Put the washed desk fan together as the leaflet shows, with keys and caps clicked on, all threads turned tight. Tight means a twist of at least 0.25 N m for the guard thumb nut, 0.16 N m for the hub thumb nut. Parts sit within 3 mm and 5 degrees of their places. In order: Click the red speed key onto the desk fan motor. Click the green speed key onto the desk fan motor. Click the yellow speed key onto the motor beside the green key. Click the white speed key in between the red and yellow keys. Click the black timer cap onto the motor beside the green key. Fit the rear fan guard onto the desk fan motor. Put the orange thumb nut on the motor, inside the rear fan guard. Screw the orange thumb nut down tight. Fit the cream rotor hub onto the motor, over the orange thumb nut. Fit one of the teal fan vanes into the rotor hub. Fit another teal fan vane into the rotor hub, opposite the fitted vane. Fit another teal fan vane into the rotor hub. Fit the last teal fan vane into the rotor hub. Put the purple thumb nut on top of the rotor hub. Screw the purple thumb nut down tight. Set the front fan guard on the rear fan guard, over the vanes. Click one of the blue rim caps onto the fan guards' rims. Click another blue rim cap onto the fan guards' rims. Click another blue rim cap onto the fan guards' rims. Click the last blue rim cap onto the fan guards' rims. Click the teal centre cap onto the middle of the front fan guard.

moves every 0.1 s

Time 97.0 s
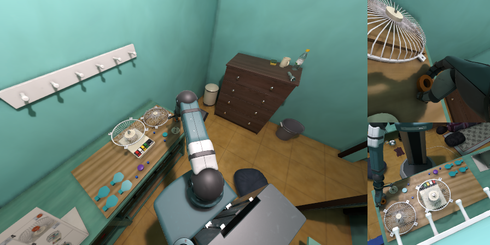C550 R482713440500600500479500598051t515514624i521580625m504579625e504591360

Ri500495500
Rt500504500i500495500m500495500
Rt500504500i500496500
Ri500496500m500496500
Rt500501500i500500501m499500500
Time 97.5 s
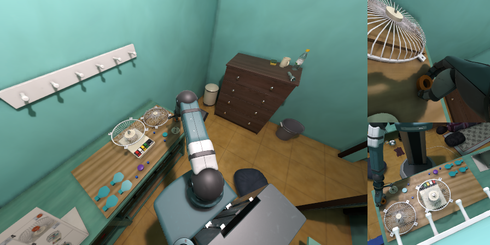C550 R482713440500600500479500598042t515518624i521574625m504575625e504591360

Rt500505500i500498500m500499500
Rt501509498i500496499m500498499
Rt501511498i500494498m500497499
hold
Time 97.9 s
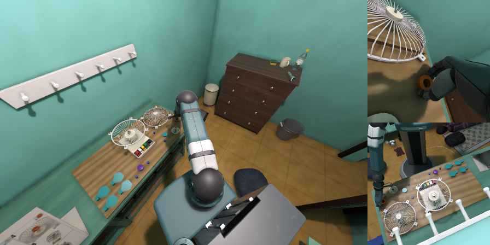C550 R482713440500600500479500598040t515519624i521574625m504575625e504591360

Rt500510499i500492499m500495499
hold
hold
hold
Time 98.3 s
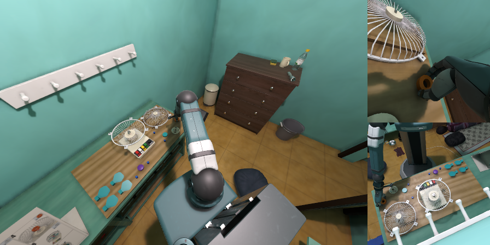C550 R482713440500600500479500598040t515519624i522573625m504574625e504591360

Rt500508499i499495500m500497500
Rt500503500i500498500m500499500
Rt500499500i500501500m500501500
Rt500497500i500503500m500503500
Rt500495500i500505500m500505500
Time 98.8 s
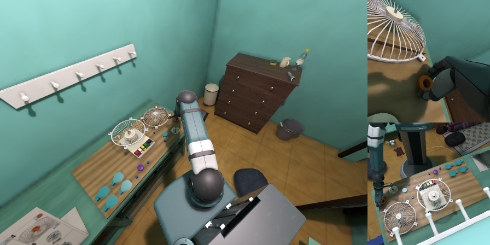C550 R482713440500600500479500598043t515517625i521575626m504576625e504591360

Rt500491500i500510500m500509500
Rt500493500i500508500m500507500
Rt500496500i500505500
hold
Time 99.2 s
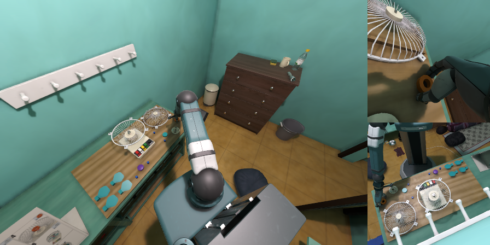C550 R482713440500600500479500598060t515509625i521584626m504584625e504591360

hold
R500498500
R501490500
R502482499t500501500
R508481495500501500500t501505500i500498500m500498500
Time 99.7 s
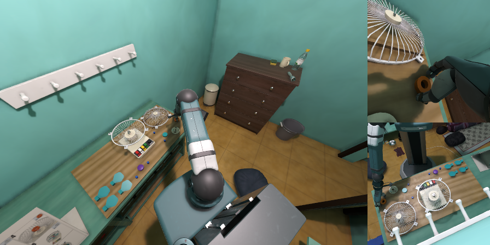C550 R482709440500600500479500598060t515509625i521584626m504584625e504588359

R514486492500502500500t500502500
R511492494500502500500t500504500
R505497498t500499500i500500499
Ri500499500
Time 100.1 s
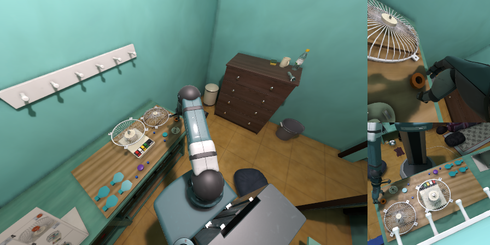C550 R486705438500600501481499598054t515513625i521582626m504582625e506583357

Rt500499500
R499501501
R491508504500499500500
R485515506500498500500
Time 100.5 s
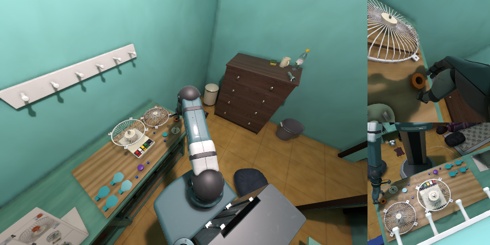C550 R485707439500600500480500598055t515512625i521581626m504582625e505585358

R488518505500498500500
R495516502
R499510500
hold
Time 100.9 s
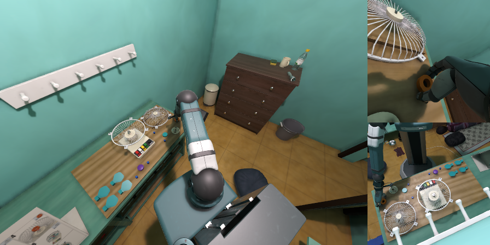C550 R482713440500600500479500598055t515512625i521581626m504582625e503591360

hold
Rt500504500i500495500m500495500
hold
Rt500505500i500495500m500495500
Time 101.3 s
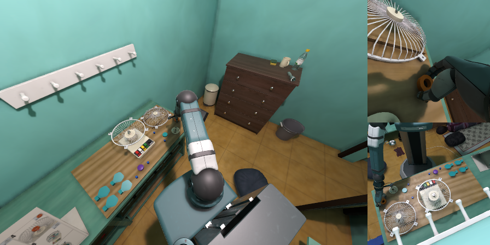C550 R482713440500600500479500598049t515514625i521578626m504579625e503591360

Rt500505500i500494500m500495500
Ri500494500m500495500
Rt500504500i500494500m500495500
Rt500501500i500498500m500499500
Rt500506499i500497499
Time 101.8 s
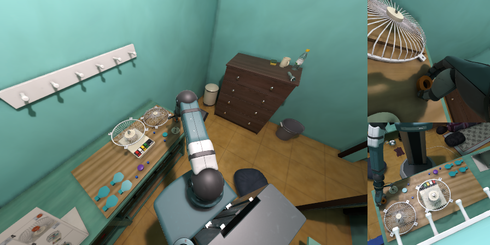C550 R482713440500600500479500598042t515516625i521573626m504574626e504591360

Rt501510498i500495498m500499499
Rt501512498i499493498m500497499
hold
Rt501511498i499491499m501495499
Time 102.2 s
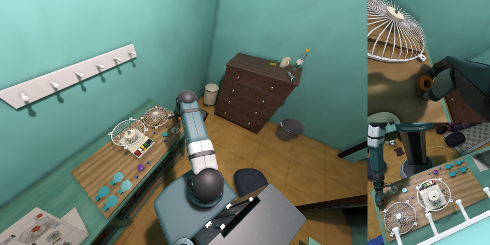C550 R482713440500600500479500598040t515518624i521573625m504574625e504591360

hold
hold
R495486497500499500500
R487473492500497500500
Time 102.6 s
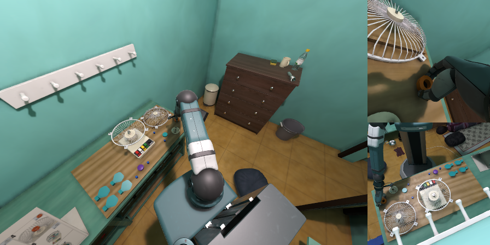C550 R481711439500600500478500598040t515518624i521572626m504573625e503589359

R475463484500495500500
R465462477500493500500
R458464473500492500500
R454468471499491500500
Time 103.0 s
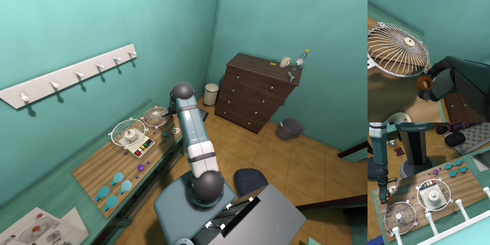C550 R469696431500600501469499595040t515518624i521572626m504573625e498575351

R451471469499490500500
R450473469500490500500
R450475468500489500500
R449476467499489500500
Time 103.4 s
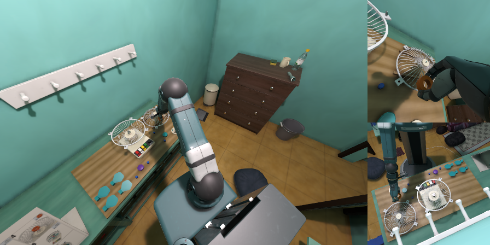C550 R451686419500600501457499590040t515518624i521572626m504573625e491565342

R448478466499489500500
R447480467500489500500
R447483466500489500500
R447485466500489500500
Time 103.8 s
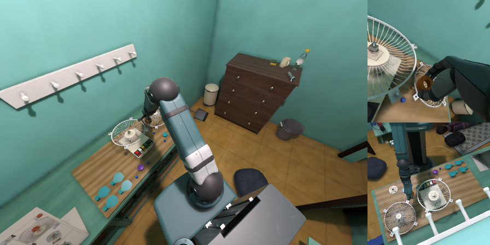C550 R428676404500600501442500581040t515518624i521572626m504573625e483560333

R446487465500489501500
R446490465500489501500
R448497465499490500500
R452504468499490500500
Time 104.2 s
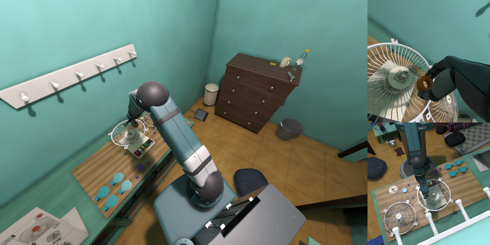C550 R407672390500600500430500571040t515518624i521572626m504573625e475560326

R464512476500493500500
R479517486500496501500
R491512493
hold
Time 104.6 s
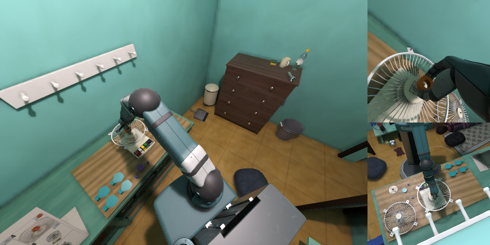C550 R397678383500600500425500566040t515518624i521572626m504573625e469564325

hold
hold
R499506500
R500512500
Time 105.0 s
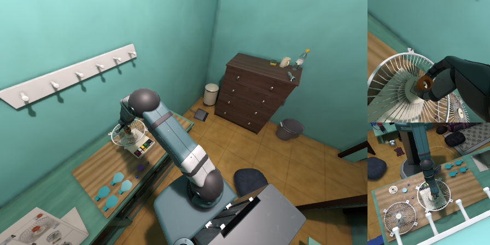C550 R396678383499600500425499566040t515518624i521572626m504573625e469565325

R500514500
R500512501499501500500
R500510501
R500508500
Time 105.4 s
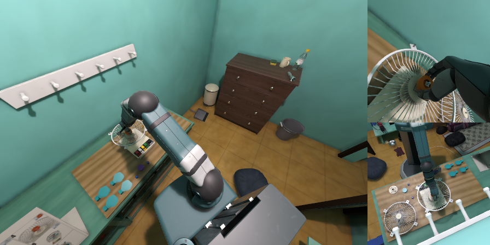C550 R396684383500600499425500566040t515518624i521572626m504573625e467568326

R500504500
hold
hold
R500504500
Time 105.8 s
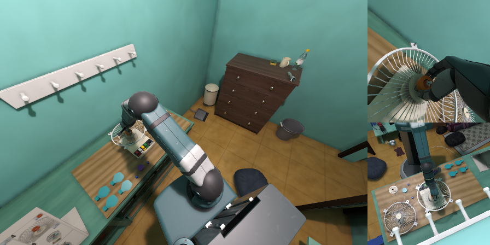C550 R396685383499600499425500567040t515518624i521572626m504573625e467569327

R500506500t500509499i501494499m499497499
Rt500503500i500498500m500499500
R500500500502500502500t500499500i500501500m500501500
R501496499508500508500t500497500i499504500m501503500
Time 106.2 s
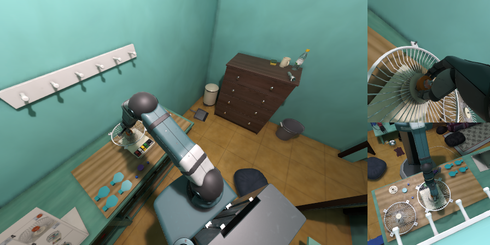C550 R396686383498600500425499567042t515517624i521573626m504574625e466570327

R502493499514499514500t500495500i500505500m500505500
R502492499516499517500t501485500i500517500m500515500
R502493500515500515500i500514500
R501496500509500509500t500493500
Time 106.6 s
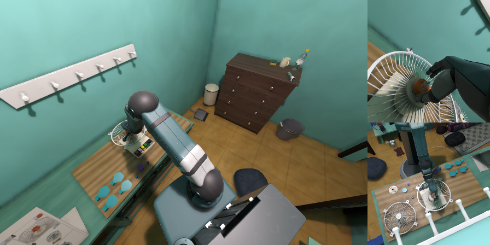C550 R396683383477595520428470563067t515504625i521586626m504586626e467568326

hold
hold
R500500500500500500500
R498500500t500501500
R489500498500499500500
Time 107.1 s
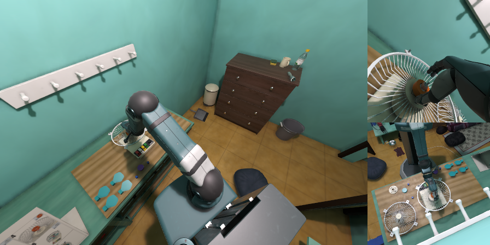C550 R396683383474594522429466562071t515504625i521589626m504589625e467568327

R479500497500497500500
R476500499500497500500
R478500503
R481501510t500505500
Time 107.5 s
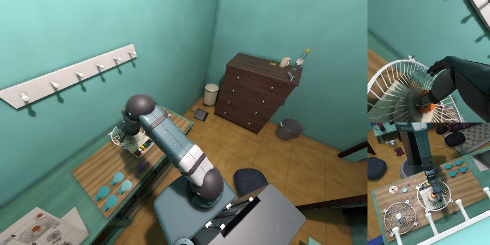C550 R387683383474594521427466559074t516500624i521589626m504589625e464571326

R485501515
R492500519501501500500t498506500
R498500521501502500500t496505500
R506501520500503500500t493503500
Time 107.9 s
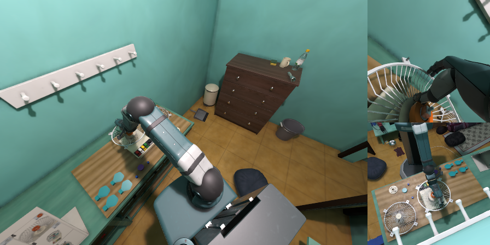C550 R383683389474594522428466560068t521506624i521589626m504589625e464575328

R513501517500503500500t492500500
R518501511500503500500t491497500
R521501505500503500500t492493500
R522502498t495491500
